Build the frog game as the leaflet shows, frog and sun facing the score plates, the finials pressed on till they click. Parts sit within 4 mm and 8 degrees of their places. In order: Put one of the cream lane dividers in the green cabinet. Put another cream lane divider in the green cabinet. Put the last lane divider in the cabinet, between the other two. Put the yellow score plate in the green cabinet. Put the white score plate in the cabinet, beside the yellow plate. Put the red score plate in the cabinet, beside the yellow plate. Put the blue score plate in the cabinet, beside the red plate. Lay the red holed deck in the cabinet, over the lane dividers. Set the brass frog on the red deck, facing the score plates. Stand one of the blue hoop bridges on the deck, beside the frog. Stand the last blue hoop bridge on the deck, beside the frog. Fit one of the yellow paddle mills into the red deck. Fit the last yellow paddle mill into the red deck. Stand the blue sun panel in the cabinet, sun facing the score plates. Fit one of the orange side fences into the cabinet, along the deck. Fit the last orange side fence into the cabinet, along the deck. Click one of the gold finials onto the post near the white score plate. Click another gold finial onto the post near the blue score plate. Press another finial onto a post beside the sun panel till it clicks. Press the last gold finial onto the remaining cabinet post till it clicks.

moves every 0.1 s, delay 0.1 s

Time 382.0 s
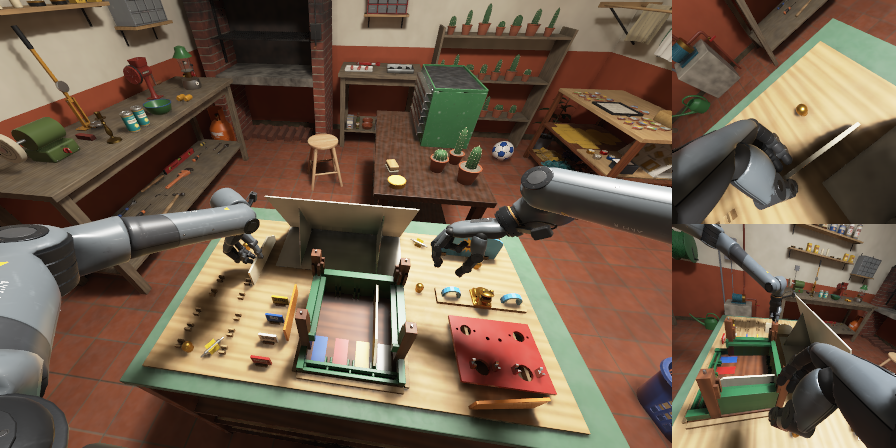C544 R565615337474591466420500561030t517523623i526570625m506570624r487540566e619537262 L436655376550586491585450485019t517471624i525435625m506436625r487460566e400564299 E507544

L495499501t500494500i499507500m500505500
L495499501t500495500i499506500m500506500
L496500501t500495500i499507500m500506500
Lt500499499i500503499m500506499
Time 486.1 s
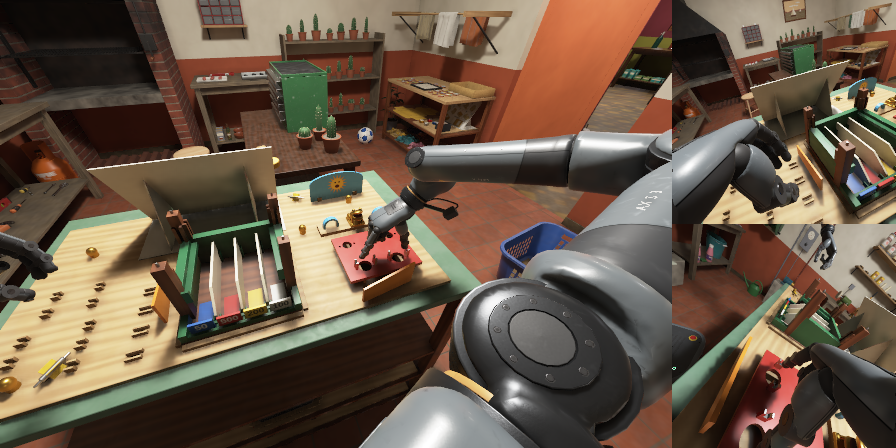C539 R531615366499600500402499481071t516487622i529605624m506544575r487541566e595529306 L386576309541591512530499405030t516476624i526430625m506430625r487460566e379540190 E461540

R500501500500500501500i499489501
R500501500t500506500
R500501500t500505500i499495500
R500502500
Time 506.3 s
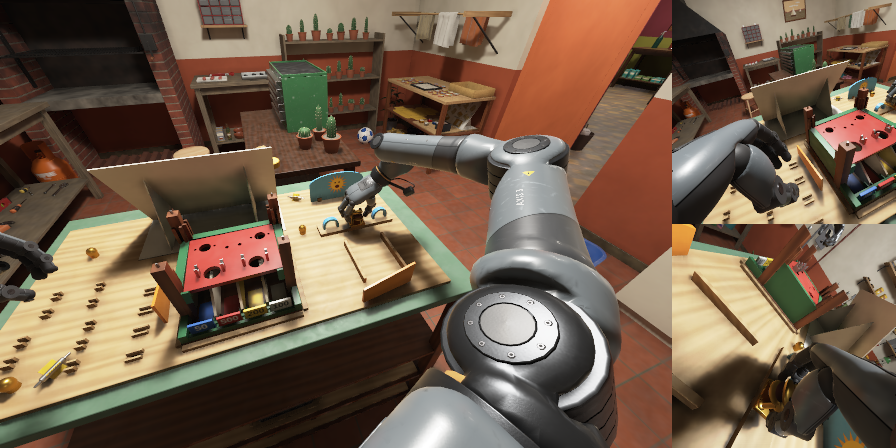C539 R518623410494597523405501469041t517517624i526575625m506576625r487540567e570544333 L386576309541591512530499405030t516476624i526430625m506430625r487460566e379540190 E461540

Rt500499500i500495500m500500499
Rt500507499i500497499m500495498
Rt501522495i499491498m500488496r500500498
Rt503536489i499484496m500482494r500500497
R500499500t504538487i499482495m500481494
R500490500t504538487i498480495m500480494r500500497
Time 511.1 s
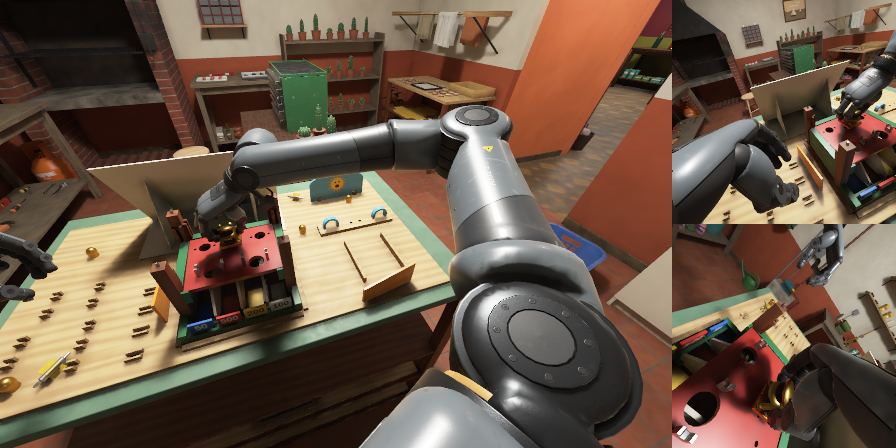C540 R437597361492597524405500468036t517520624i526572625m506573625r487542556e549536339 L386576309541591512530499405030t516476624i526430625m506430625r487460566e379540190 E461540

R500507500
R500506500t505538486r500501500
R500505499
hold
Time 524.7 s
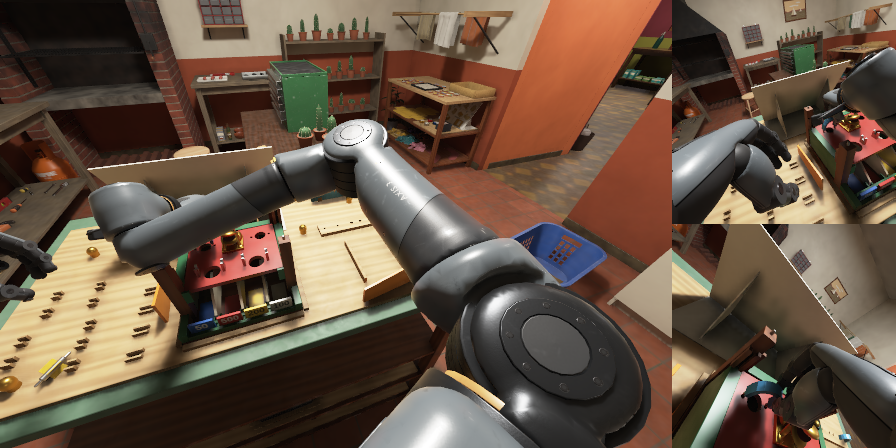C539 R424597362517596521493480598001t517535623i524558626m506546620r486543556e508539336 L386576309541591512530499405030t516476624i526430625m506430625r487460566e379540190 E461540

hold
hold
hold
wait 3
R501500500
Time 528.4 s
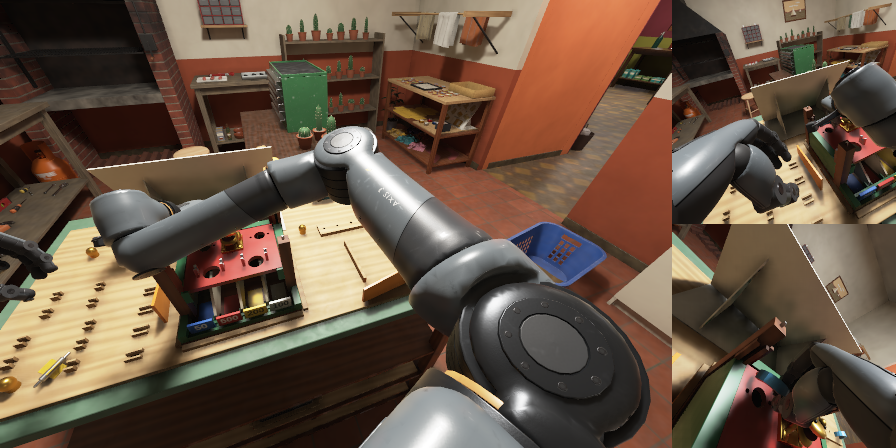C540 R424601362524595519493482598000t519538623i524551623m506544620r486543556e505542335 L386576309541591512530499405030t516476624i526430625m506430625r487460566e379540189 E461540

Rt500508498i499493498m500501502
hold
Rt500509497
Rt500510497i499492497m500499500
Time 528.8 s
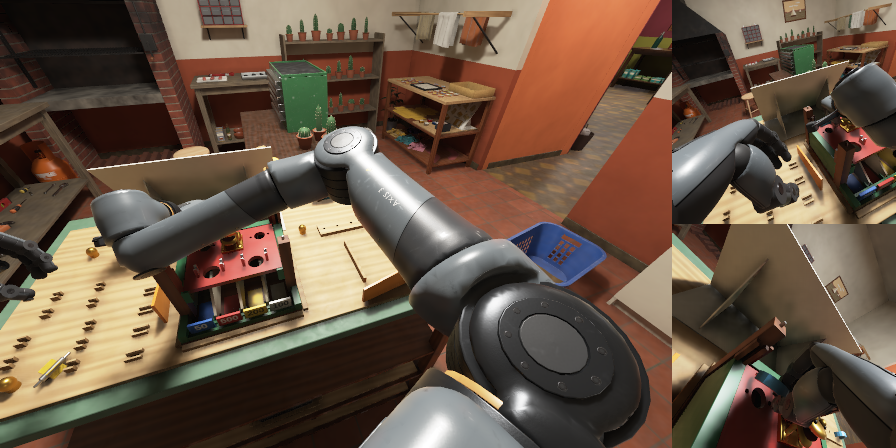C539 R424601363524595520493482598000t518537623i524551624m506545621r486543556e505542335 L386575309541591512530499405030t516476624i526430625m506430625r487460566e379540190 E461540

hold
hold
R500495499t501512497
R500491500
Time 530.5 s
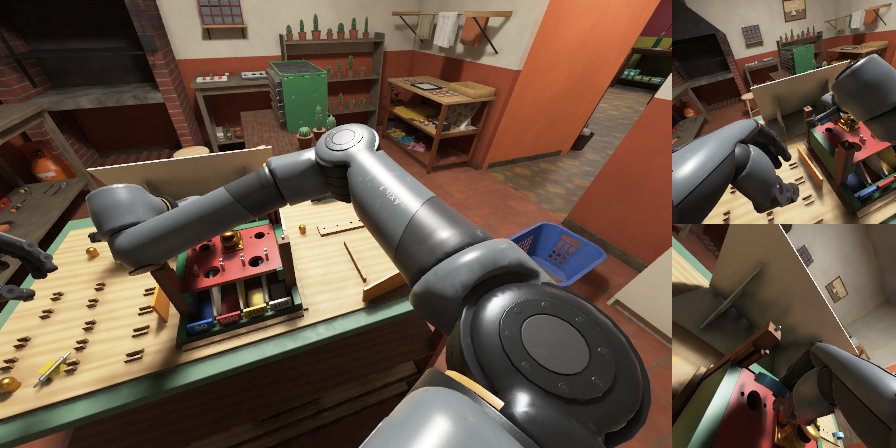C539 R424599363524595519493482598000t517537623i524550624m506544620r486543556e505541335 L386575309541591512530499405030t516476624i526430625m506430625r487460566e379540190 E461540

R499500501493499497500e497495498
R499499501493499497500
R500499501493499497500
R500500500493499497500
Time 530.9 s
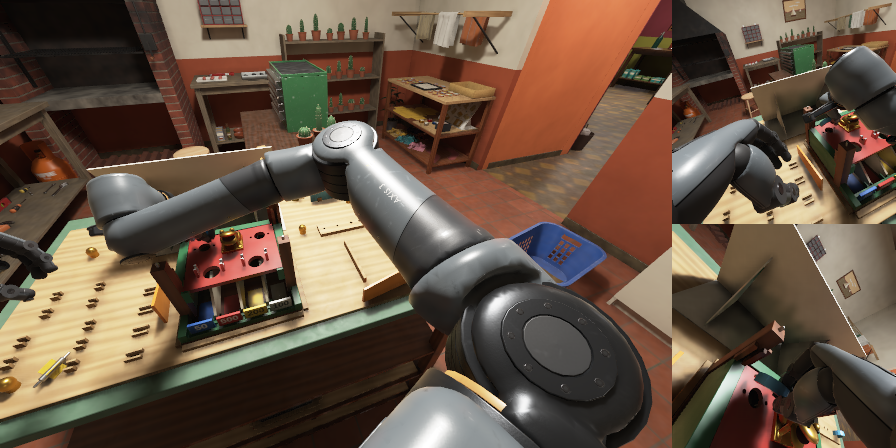C539 R424599363528596511491492599000t517537623i524550624m506543620r486543556e504539334 L386575309541591512530499405030t516476624i526430625m506430625r487460566e379540190 E461540

R500500500494499498500
R499500500494498497500
R499500501493499497500
R499500500493499497500
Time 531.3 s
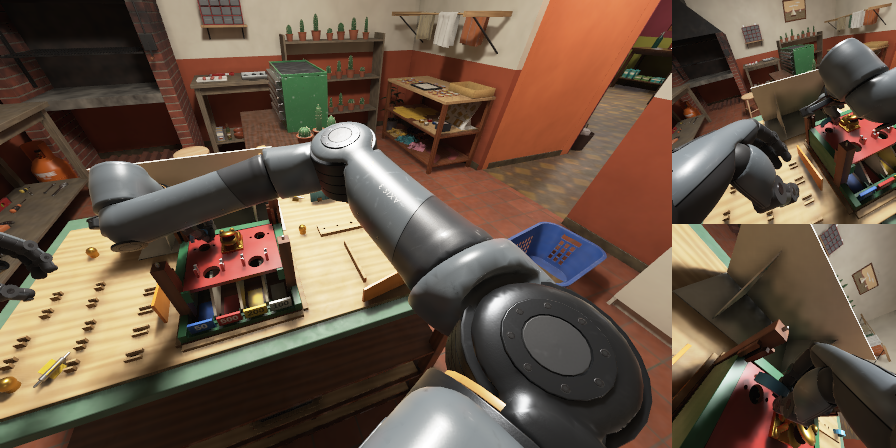C539 R424599362532595500489503599000t517537623i524550624m506543620r486543556e502540334 L386575309541591512530499405030t516476624i526430625m506430625r487460566e379540190 E461540

R500500500493499497500i499492497
R500500501493499497500
R500500501493499497500
R499501500493498497500
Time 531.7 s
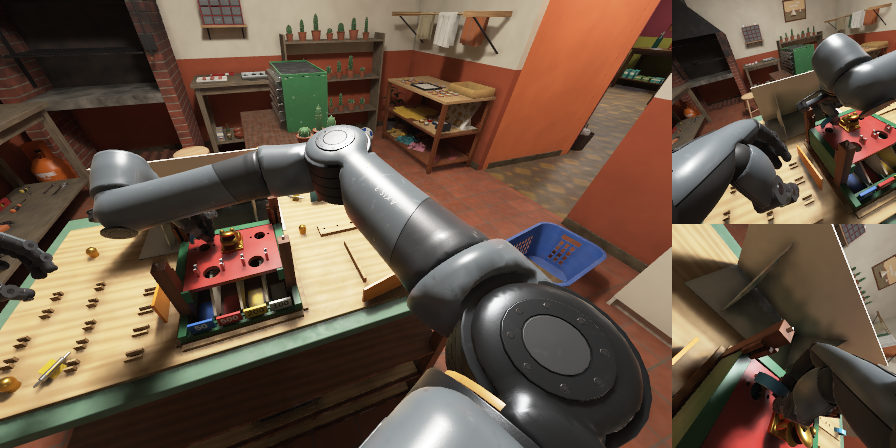C539 R424599362536593490488515598000t517537623i524550624m506543621r486543556e500541333 L386575309541591512530499405030t516476624i526430625m506430625r487460566e379540190 E461540

R499501500494499497500
R500500501494499498500
R500500501493499498500
R500500501493499497500
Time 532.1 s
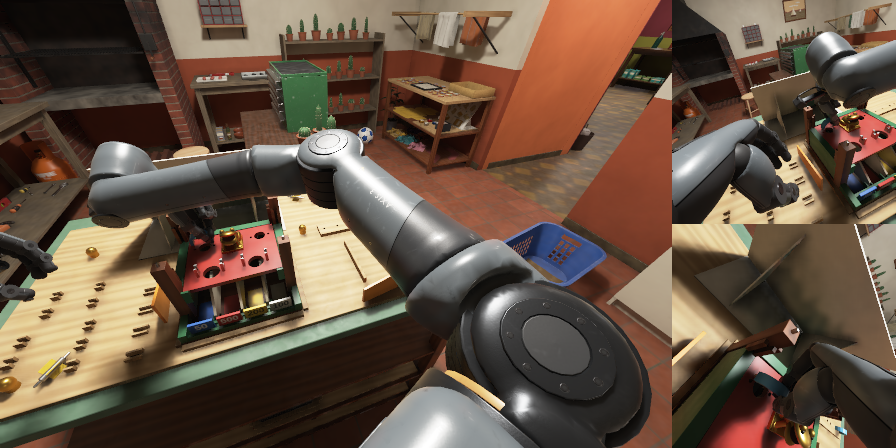C539 R424599362540590482487525596000t517537623i524550624m506543621r486543556e498542332 L386575309541591512530499405030t516476624i526430625m506430625r487460566e379540190 E461540

R499501500493499497500
R499501500494499497500
R499500501494499497500
R499500501494499497500
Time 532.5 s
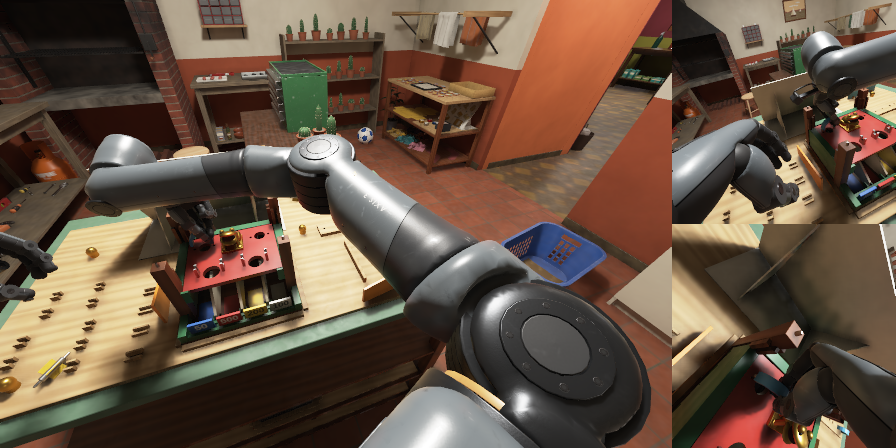C539 R424600362545586474487535593000t517537623i524550624m506543621r486543556e494543329 L386575309541591512530499405030t516476624i526430625m506430625r487460566e379540190 E461540

R500500501496499498500
hold
R500501499t502518493i499493497m500496497
R500502499
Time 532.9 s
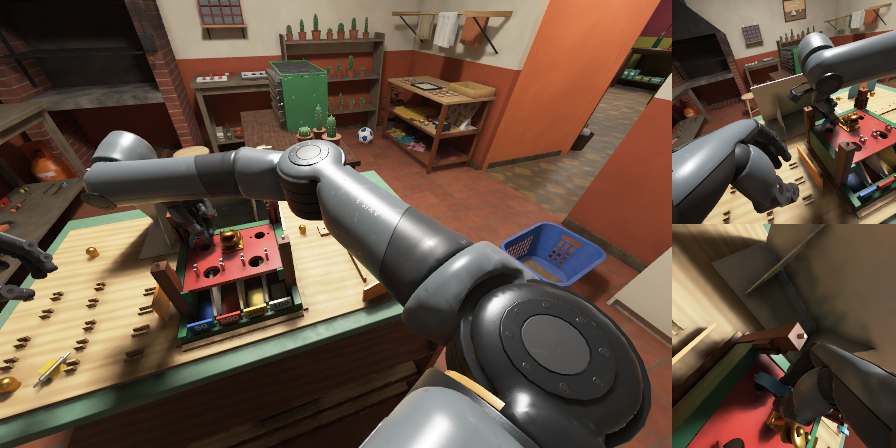C539 R424600362547583470487540591000t517537623i524550624m506543621r486543556e492544328 L386575309541591512530499405030t516476624i526430625m506430625r487460566e379540190 E461540

R500502500
R500502500
R500502501
R500502501
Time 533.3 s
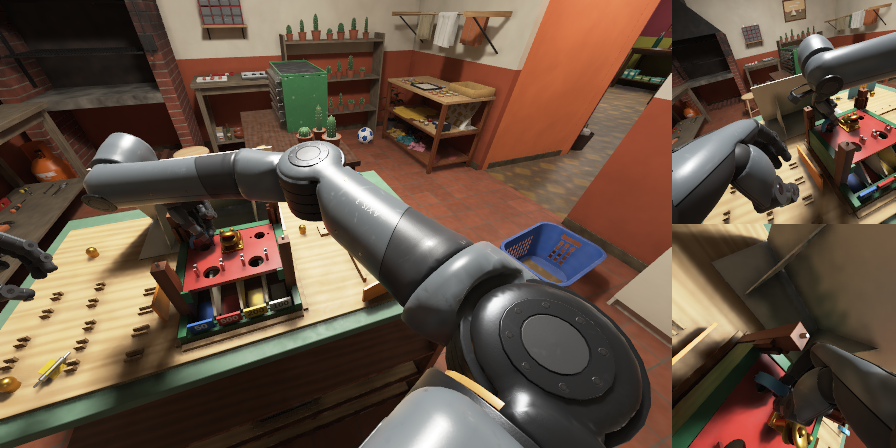C539 R424600362547583470487540591000t517537623i524550624m506543620r486543556e492544328 L386575309541591512530499405030t516476624i526430625m506430625r487460566e379540190 E461540

L500500500
R499500500
R499500499
hold
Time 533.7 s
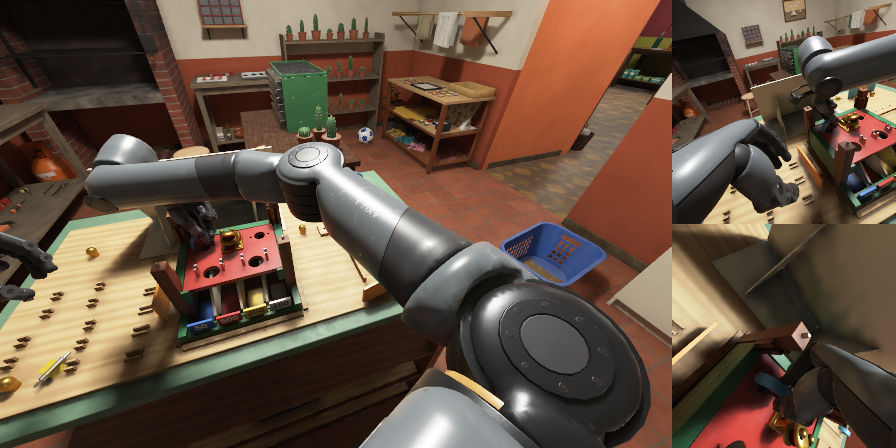C539 R423601362547583470487540591000t517537623i524550624m506543620r486543556e492544328 L386575309541591512530499405030t516476624i526430625m506430625r487460566e379540190 E461540

R501500499
hold
R502500500
R501499502
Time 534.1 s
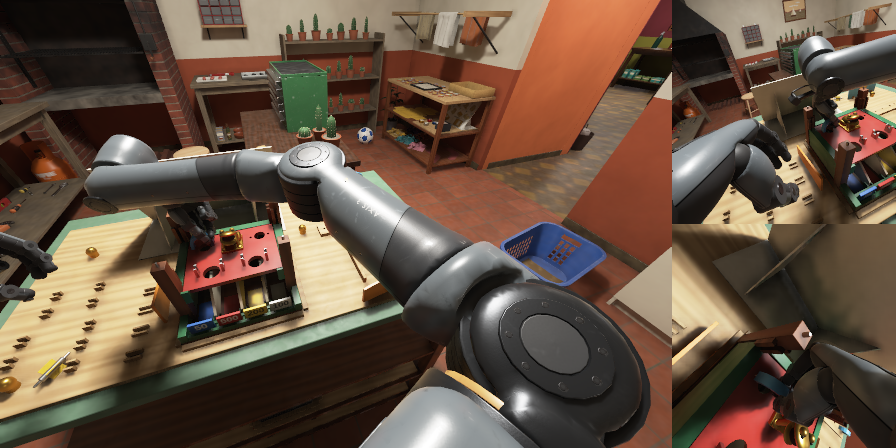C539 R424601362547583470487540591000t517537623i524551624m506543620r486543556e493544328 L386576309541591512530499405030t516476624i526430625m506430625r487460566e379540190 E461540

hold
R499500501
R499503500
R500506499
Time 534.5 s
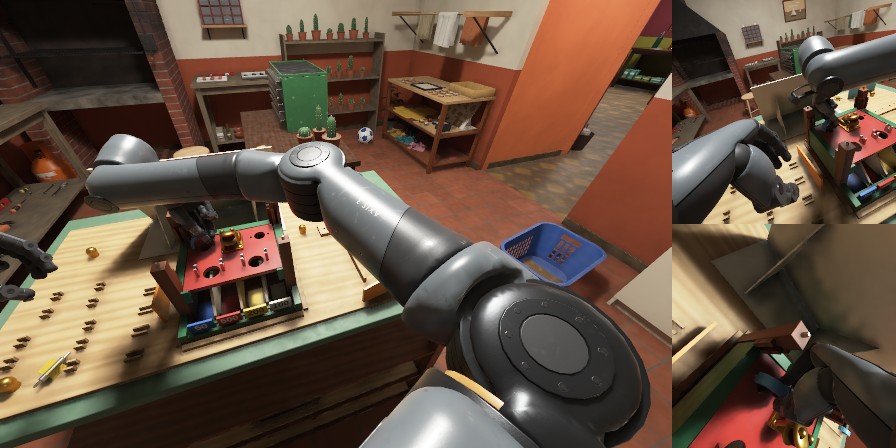C539 R424601362547583470487540591000t517537623i524551624m506543620r486543556e492545328 L386575309541591512530499405030t516476624i526430625m506430625r487460566e379540190 E461540

R500506500
hold
hold
hold
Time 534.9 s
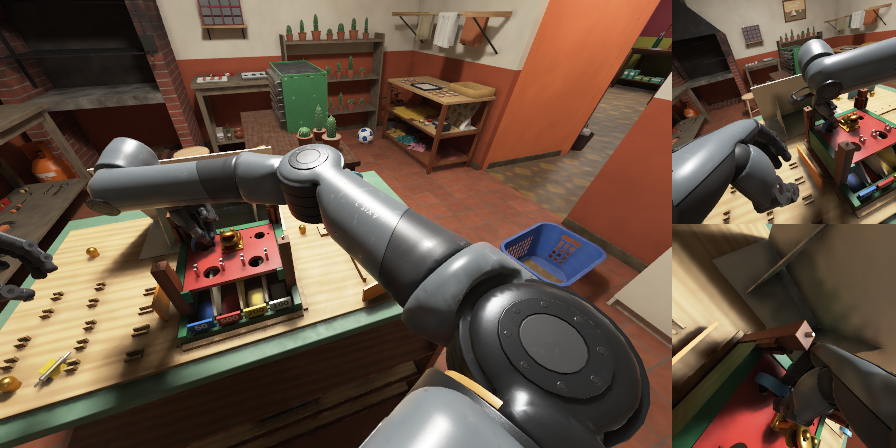C539 R423602362547583470487540591000t517537623i524550624m506543619r486543556e492545328 L386575309541591512530499405030t516476624i526430625m506430625r487460566e379540190 E461540

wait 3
Rt501509497i500497499m500499499
Rt500499500i500499500m500499500
Ri500501500m500501500
R500502500t500499500i500502500m500502501
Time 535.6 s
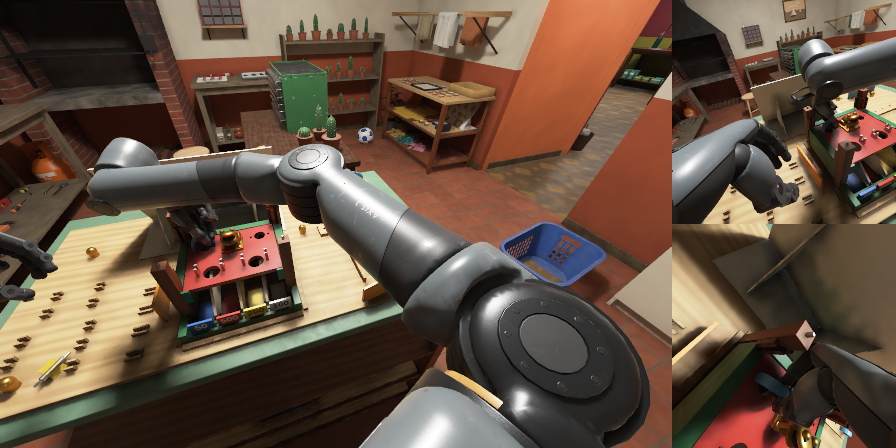C539 R424602362547583470487540591000t517534624i524550624m506542619r486543556e492545328 L386575309541591512530499405030t516476624i526430625m506430625r487460566e379540190 E461540

Rt500499500i500503500m500504501
Ri500504500m500505501
Rt500493500i501514501m500519504r500499504
Rt500492500i502518501m500526506r500497506
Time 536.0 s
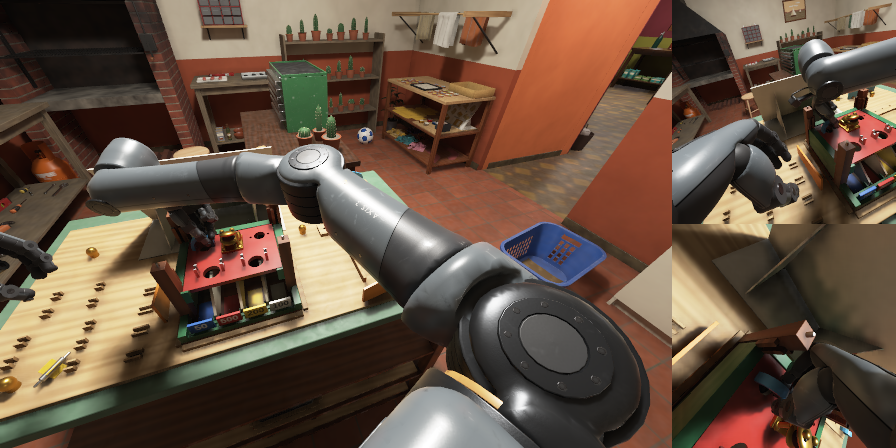C539 R423602362547583470487540591001t517532624i524553623m506546618r486543557e492545328 L386575309541591512530499405030t516476624i526430625m506430625r487460566e379540190 E461540

Rt500495500i502520501m500529506r500497507
Ri502517501m500525505r500499505
Ri501513501m500521504r500500504
Ri500504501m500507502r500500503
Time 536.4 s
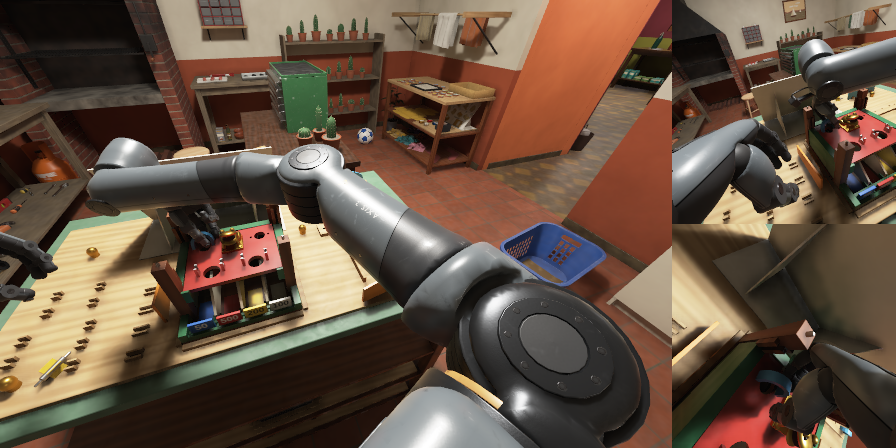C539 R424602362547583470487540591029t517527624i526569623m506577625r487540565e492545328 L386575309541591512530499405030t516476624i526430625m506430625r487460566e379540190 E461540

Ri500504502m500492501r500500502
Rm500488500
Ri500503502m500489499
Ri500502501
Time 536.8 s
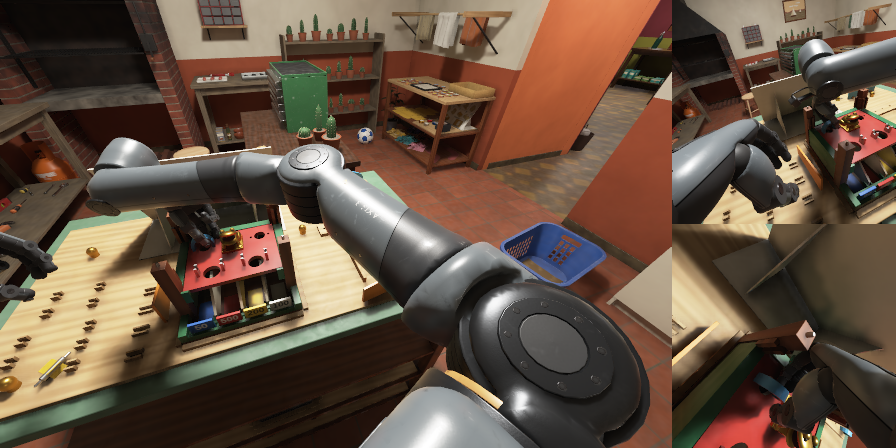C539 R423602362547583470487540591025t517527624i526569624m506569625r487540566e492545328 L386575309541591512530499405030t516476624i526430625m506430625r487460566e379540190 E461540

Ri500502501
hold
R501494500
R501479500i500502501
R506462501t500496500i500503500m500504500e507477502
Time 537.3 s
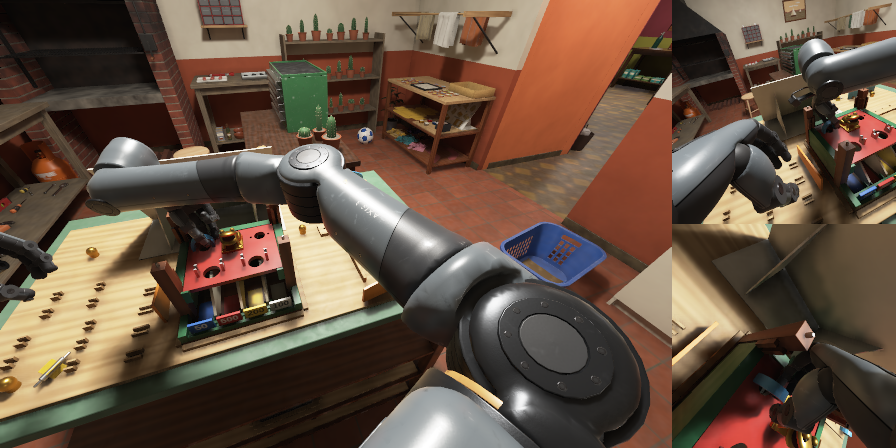C539 R424600362547583470487540591024t517527624i526570625m506566625r487540566e493543328 L386575309541591512530499405030t516476624i526430625m506430625r487460566e379540190 E461540

R515452502502500500500i500501500
R529455505504500500500i500500499
R544469508505501500500
R554486511506501500500
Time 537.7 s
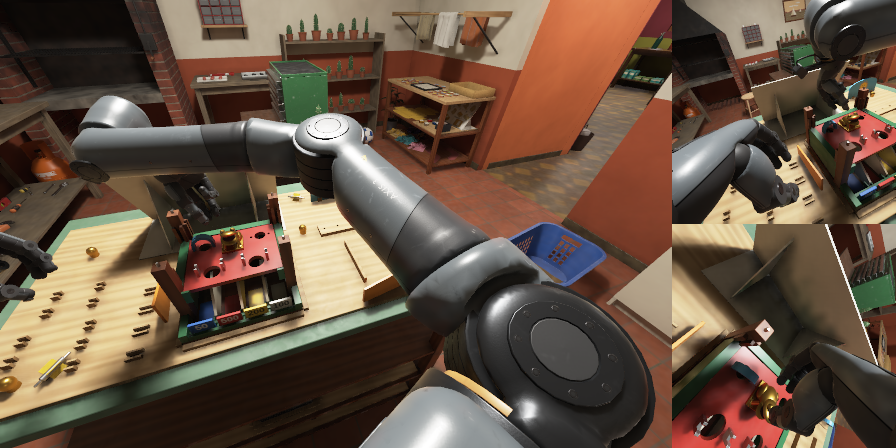C539 R432582364546585474487536592030t517524624i526570625m506570625r487540566e506533334 L386575309541590512530499405030t516476624i526430625m506430625r487460566e380540190 E461540

R558498512507501500500
R559505512507501500500
R559508512507501500500e560495506
R558507513507500500500
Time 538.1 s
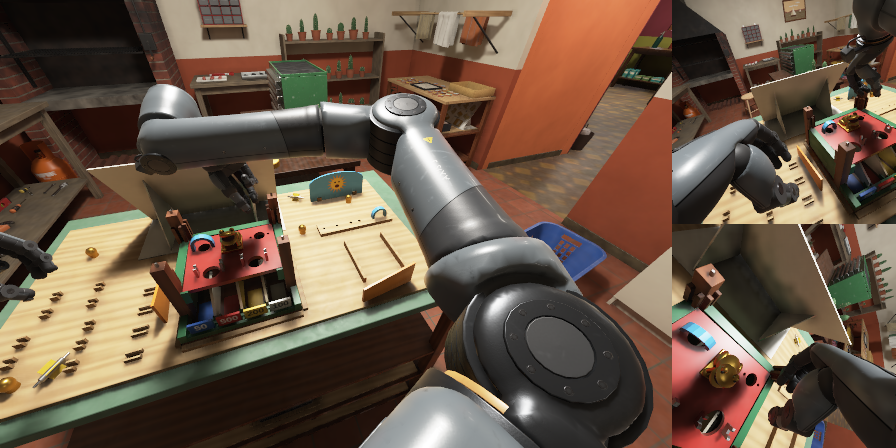C540 R454581368545587481488527596030t517523624i526570624m506570625r487540566e526532339 L386575309541591512530499405030t516476624i526430625m506430625r487460566e379540189 E461540

R557507515507500500500
R556508519507501500500
R555507522507501500500
R553507524507501500500
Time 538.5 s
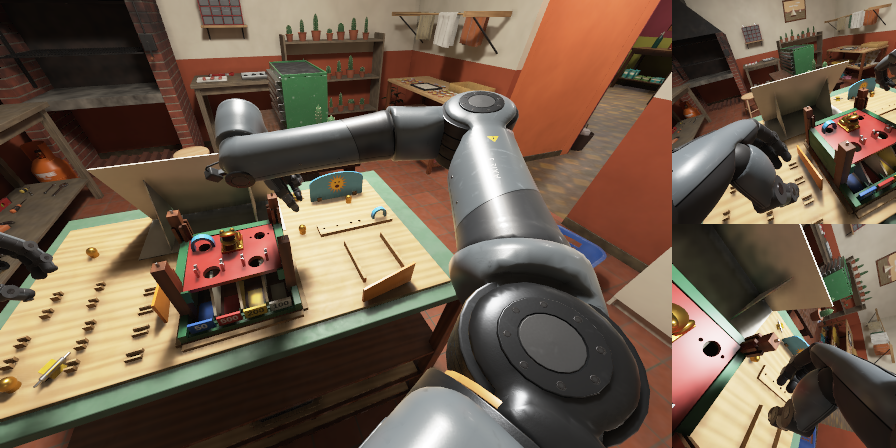C539 R482585377545589492488514598030t517523624i526570624m506570625r487540566e556531337 L386576309541591512530499405030t516476624i526430625m506430625r487460566e379540190 E461540

R552507527507501499500
R550507529507501499500
R548506532508501500500
R546507535508501500500
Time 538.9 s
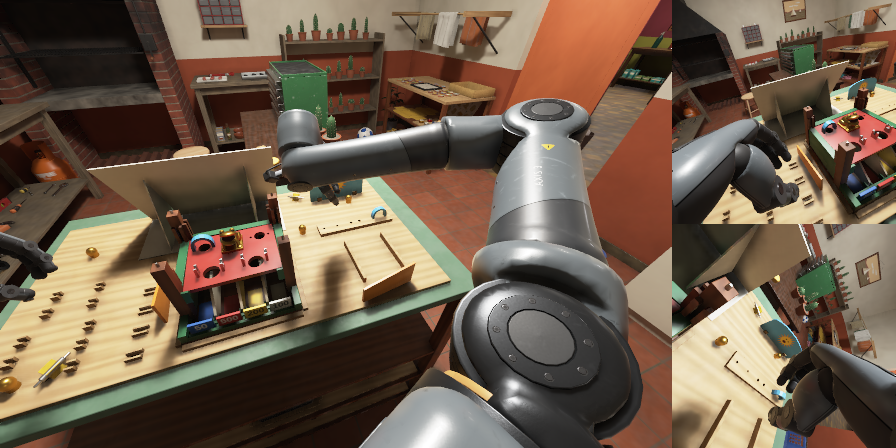C539 R504588389545589501490504599030t517523624i526570624m506570625r487540566e572532329 L386576309541591512530499405030t516476624i526430625m506430625r487460566e379540190 E461540

R545507536507500500500
R543507537507500500500
R543508538508501500500
R541513535507501500500
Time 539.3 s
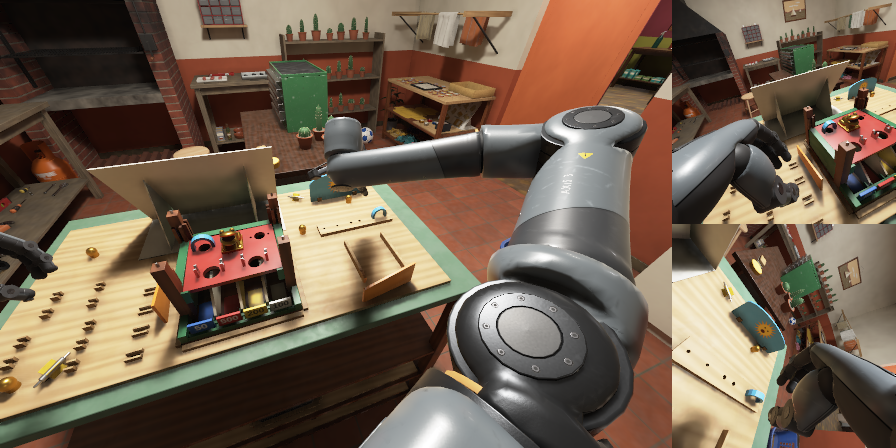C539 R524590405545589511490493599030t517523624i526570624m506570625r487540566e580532324 L386576309541591512530499405030t516476624i526430625m506430625r487460566e379540190 E461540

R536522531506500500500
R528531525505500500500e500504501
R519539517504500500500e496506505
R510540510503500500500
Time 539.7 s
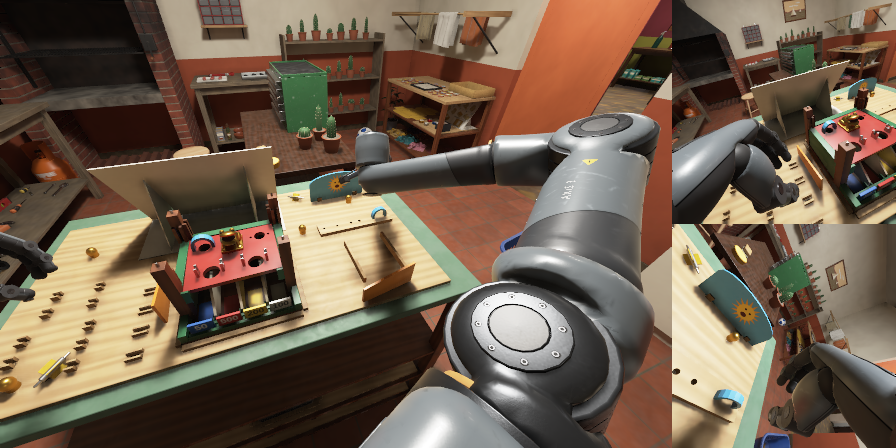C539 R539601417546587517491485598030t517523624i526570624m506570625r487540566e580534324 L386575309541591512530499405030t516476624i526430625m506430625r487460566e379540190 E461540

R505539504
R501529501
hold
R500502499
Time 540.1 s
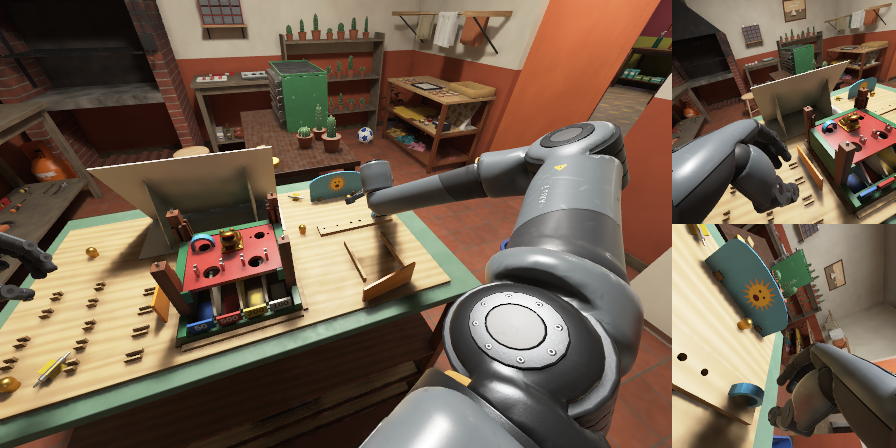C540 R541615419546587519491484598030t517523624i526570624m506570625r487540566e579538326 L386575309541591512530499405030t516476624i526430625m506430625r487460566e379540189 E461540

hold
hold
R499500500
hold
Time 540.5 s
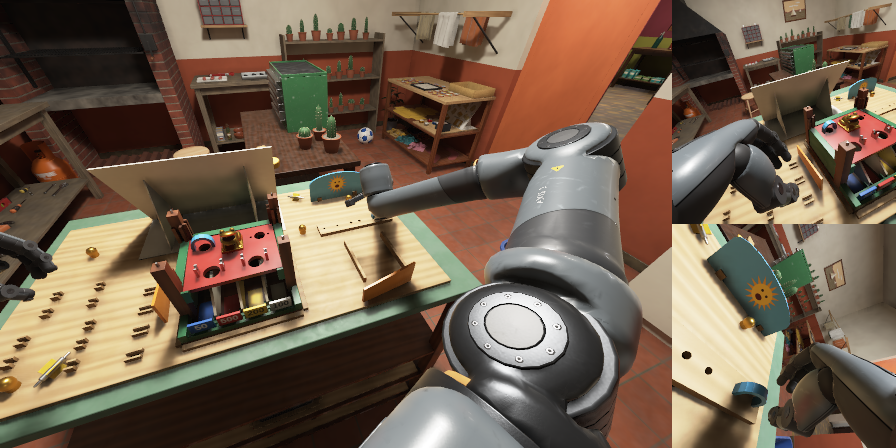C539 R541615419546587519491483598030t517523624i526570624m506570625r487540566e579538326 L386575309541591512530499405030t516476624i526430625m506430625r487460566e379540190 E461540

hold
hold
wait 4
R500506501
R500512502
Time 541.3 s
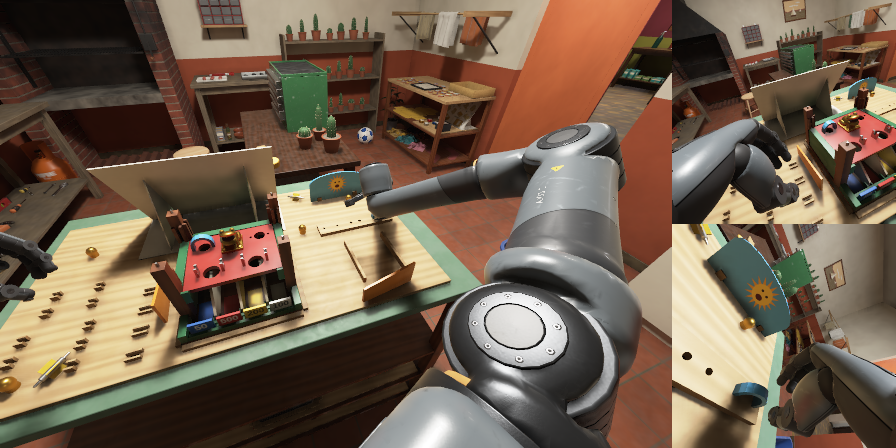C540 R541615419546587519491483598030t517523624i526570624m506570625r487540566e579538326 L386575309541591512530499405030t516476624i526430625m506430625r487460566e379540190 E461540

R500515502501501499500
R500514501
R500508500500500500500
hold
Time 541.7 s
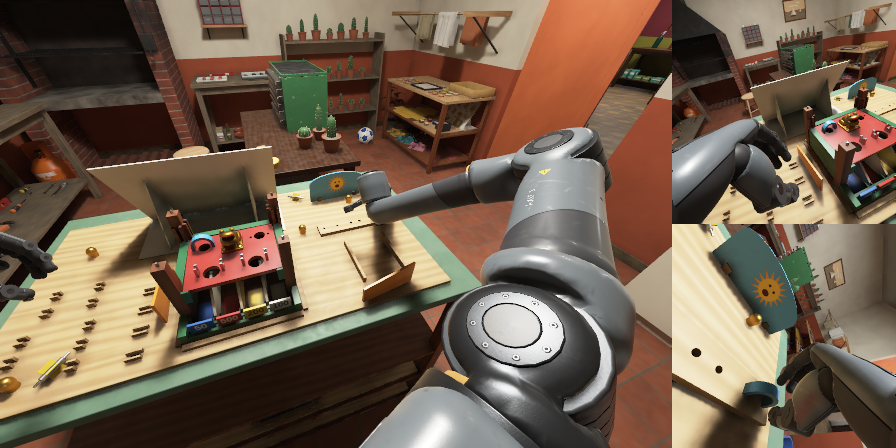C540 R541621420547586519491483598030t517523624i526570624m506570625r487540566e577540328 L386575309541591512530499405030t516476624i526430625m506430625r487460566e379540189 E461540

hold
Rt500504500i500498500m500497500
R500500500t500506500i500496500m500495500
Rt500506500m500495500
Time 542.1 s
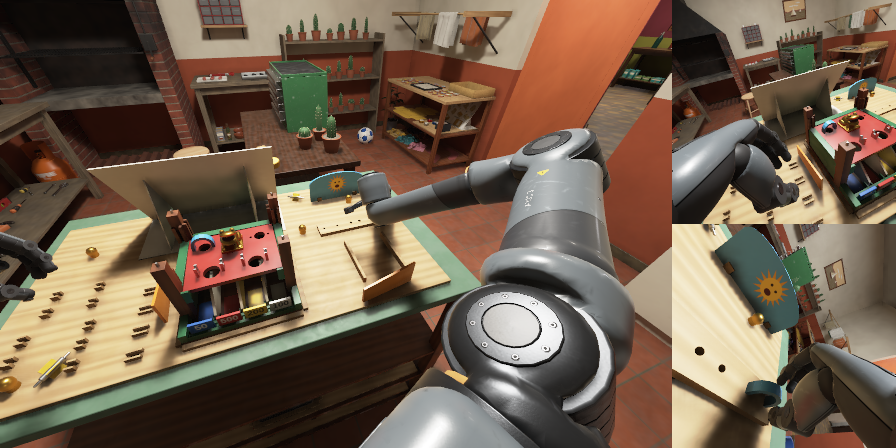C539 R540621420547586519491483598027t517525624i526569624m506569625r487540566e577540328 L386575309541591512530499405030t516476624i526430625m506430625r487460566e379540190 E461540

Rt500505500i500496500m500495500
Rt500505500i500496500m500495500
Rt500505500i500496500m500495500
Rt500505500i500496500m500494500
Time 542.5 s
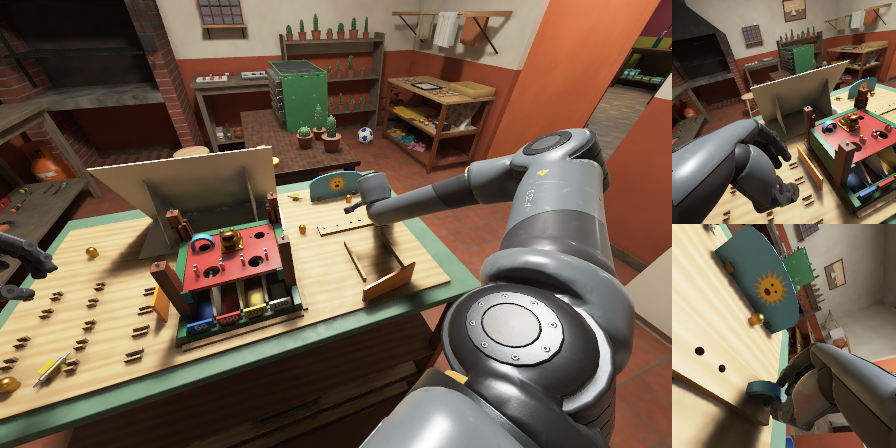C539 R541621420547586519491483598015t517532624i525564624m506562625r487540566e577540328 L386575309541591512530499405030t516476624i526430625m506430625r487460566e379540190 E461540

Rt500505500i500496500m500494500
Rt500505500i500496500m500494500
Rt500500499i500501500m500494500
Rt500505498i500498499m500498499
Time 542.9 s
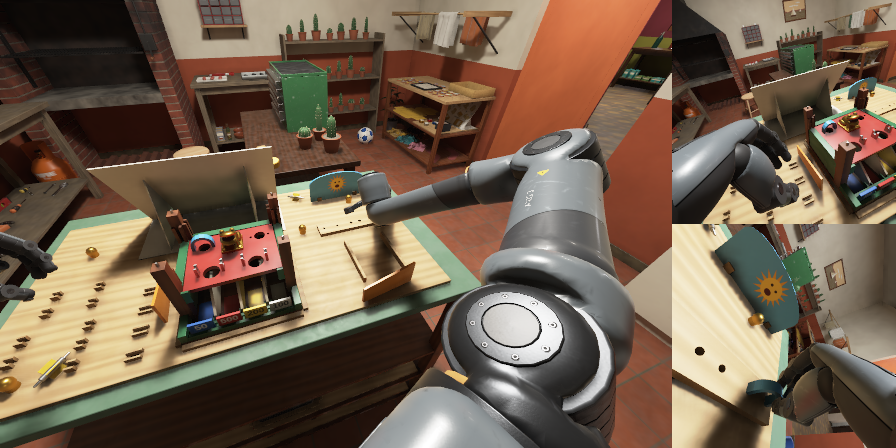C539 R541621420547586519491483598007t517535624i525562625m506556625r487540566e577540328 L386575309541591512530499405030t516476624i526430625m506430625r487460566e379540190 E461540

Rt501512496i499494498m500497497r500500498
Rt502518494i499489497m500495496r500500497
Rt503519493i499488496m500494496
R500498499t503516494i499487496m500496498r500500497
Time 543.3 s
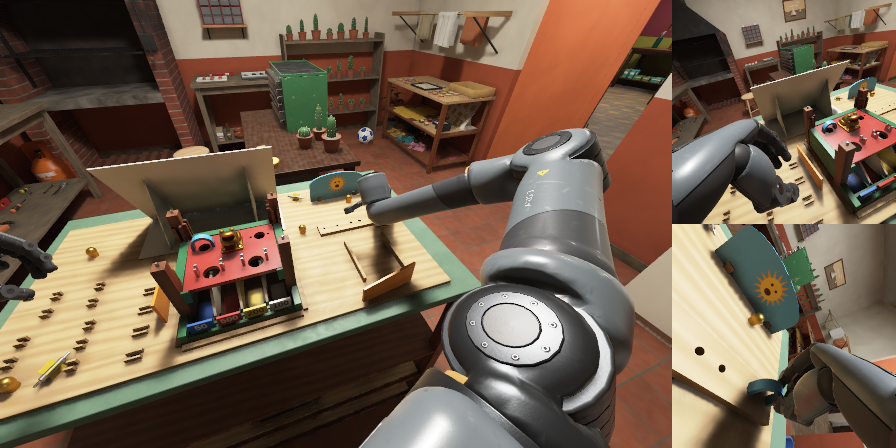C540 R541621420547586519491483598001t516539623i525563625m506550622r487540564e577540328 L386575309541591512530499405030t516476624i526430625m506430625r487460566e379540190 E461540

R500490500r500500497
R500482500i499486495
R500486500r500500497
hold
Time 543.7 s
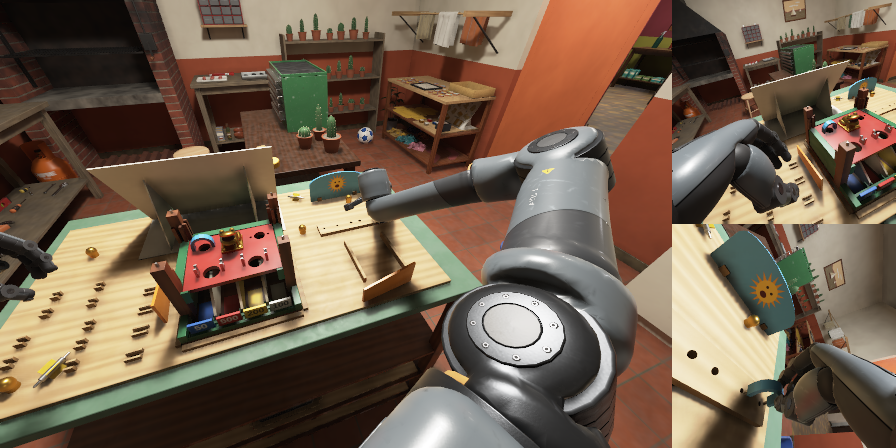C540 R540616420546586519491483598000t516540623i525563625m506549621r487540561e578539327 L386575309541591512530499405030t516476624i526430625m506430625r487460566e379540190 E461540

hold
Rr500501498
hold
hold
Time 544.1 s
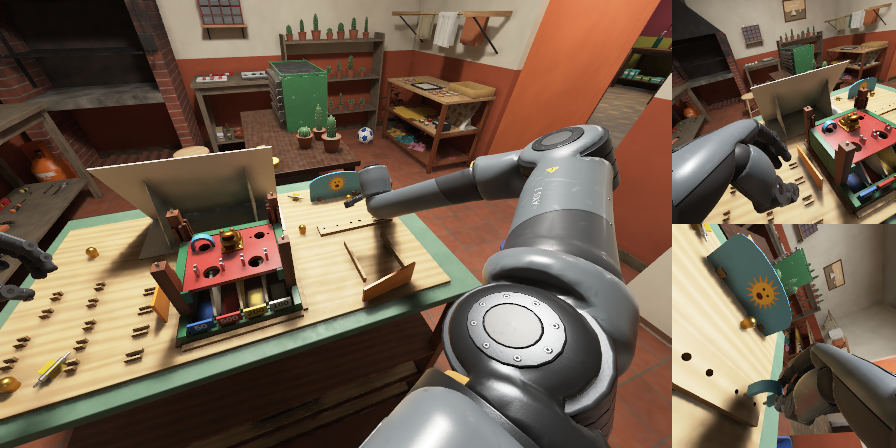C540 R540616420547586519491483598000t516539623i525563625m506549621r487541558e578539327 L386575309541591512530499405030t516476624i526430625m506430625r487460566e379540189 E461540

R497485495t505515494i499486495r500501499
R492473490
R480473477501501501500
R469480464502501502500
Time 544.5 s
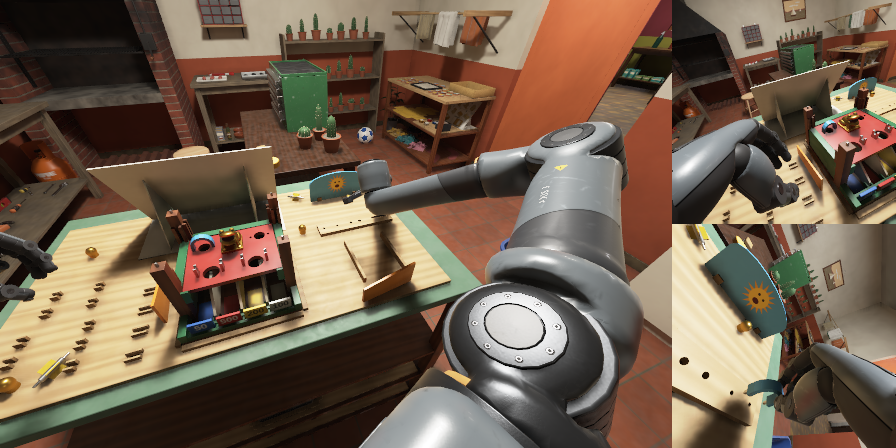C540 R538609417546586519491483598000t516539623i525563625m506549621r487542557e580536325 L386575309541591512530499405030t516476624i526430625m506430625r487460566e379540190 E461540

R463484458502501502500
R461487457502501501500
R459488458501501501500e491498507
R459488459501501502500e486498510
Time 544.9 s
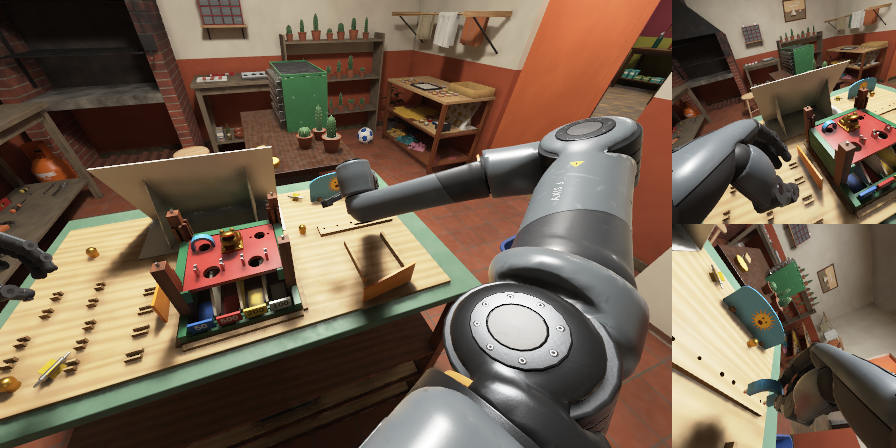C539 R522603399544587522493479598000t516539623i525563625m506549621r487542557e579535326 L386575309541591512530499405030t516476624i526430625m506430625r487460566e379540190 E461540

R457487461502501502500e482500513
R454487464502501502500e474503517
R451487470501502502500
R448486474502501502500
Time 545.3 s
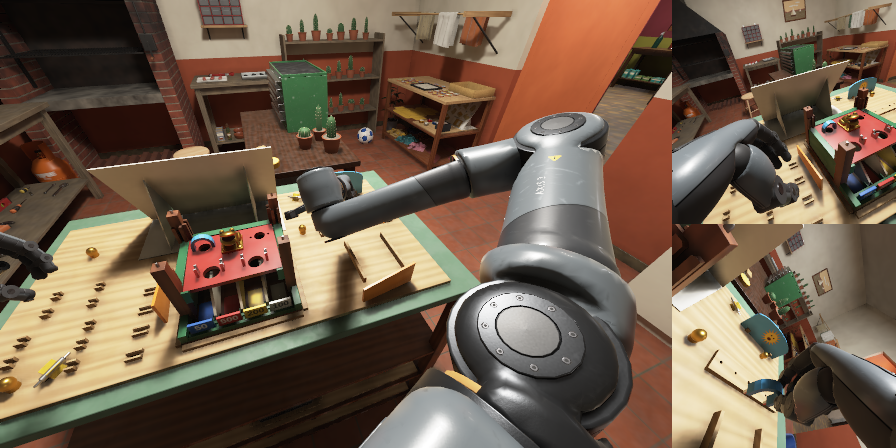C539 R502597384541588524495476597000t516539623i525563625m506549621r487542557e568536333 L386575309541591512530499405030t516476624i526430625m506430625r487460566e379540190 E461540

R447486480502501502500
R446486484502501502500
R444485487502501502500e446501513
R444486489502501502500
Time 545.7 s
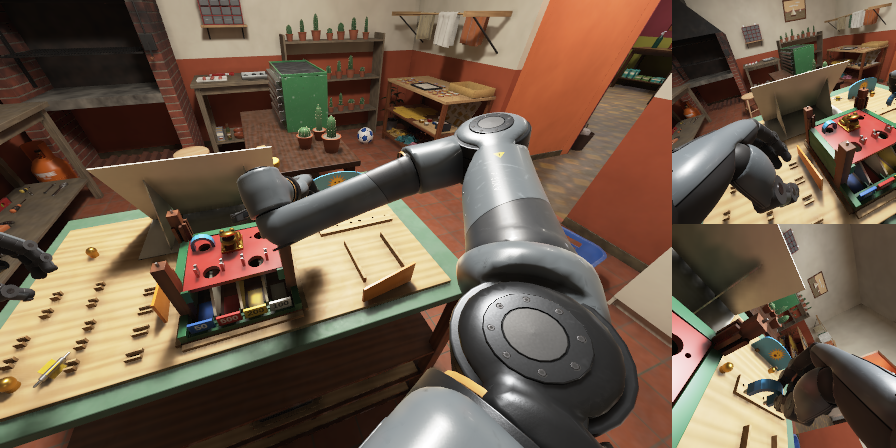C540 R479591375539588526498473596000t516539623i525563625m506549621r487542557e547538340 L386575309541591512530499405030t516476624i526430625m506430625r487460566e379540190 E461540

R444490490502501502500
R450498491502500502500e450500500
R468513494501500502500e467497498
R487524497t504514495i499485495m500498499r500501499e484503499
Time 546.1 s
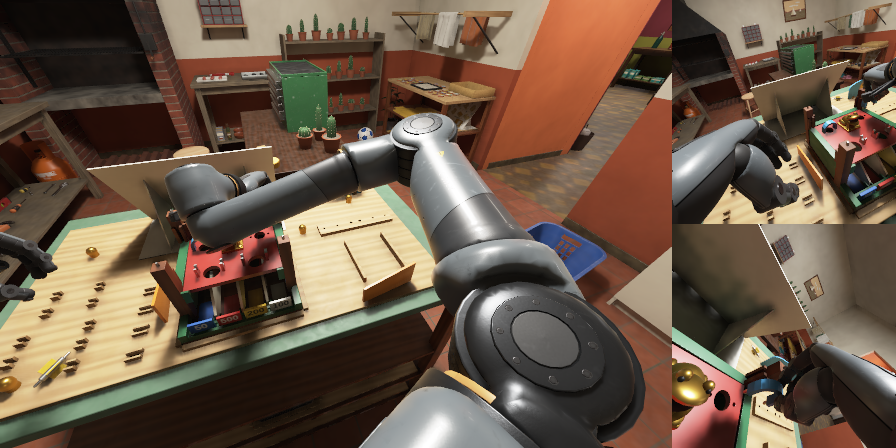C540 R456589372537588528499470595000t516539623i525563625m506549621r487542557e528538341 L386576309541591512530499405030t516476624i526430625m506430625r487460566e380540190 E461540

R498520500
hold
hold
hold
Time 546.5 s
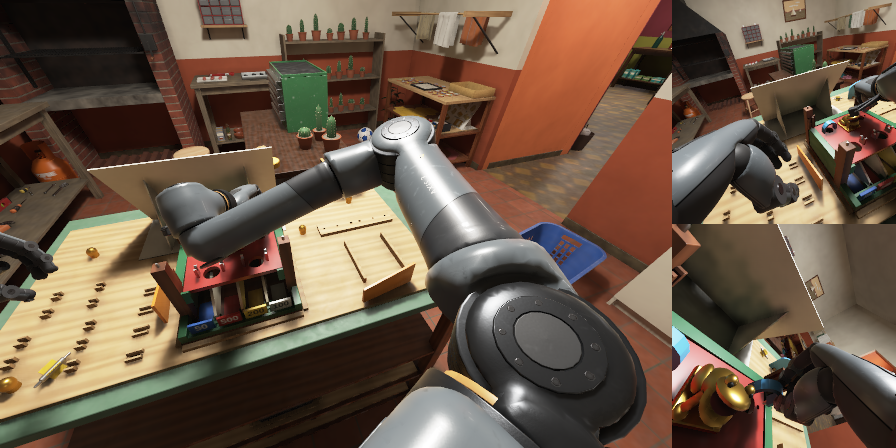C540 R454595371537589528500470595000t517539623i525562625m506548621r486543556e526540341 L386576309541591512530499405030t516476624i526430625m506430625r487460566e379540189 E461540

R500500499
hold
hold
hold
